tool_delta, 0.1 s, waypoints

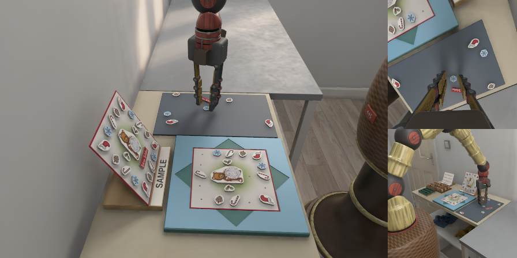R 37 448 693, 1 100 -1, -90 2 43, 32. Camera 495, 0 63 78, 100 0 0

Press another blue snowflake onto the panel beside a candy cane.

R497504500499500500500
